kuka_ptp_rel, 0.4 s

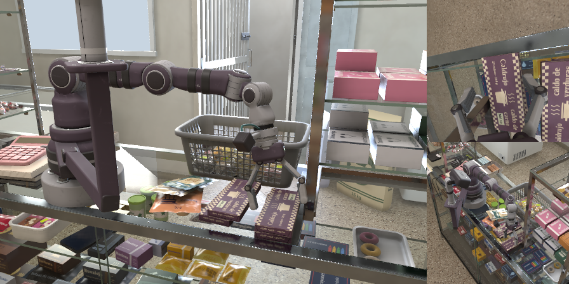R joints 40 83 3 20 31 58 62, 283 -320 53, 5 -33 -94, -74 62 -26, 74. Camera -60 -769 343, 42 85 -31, 90 -44 0

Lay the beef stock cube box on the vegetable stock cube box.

PTP_REL {A1 0.24, A2 4.42, A3 -1.73, A4 -1.92, A5 -4.45, A6 -1.43, A7 4.75}
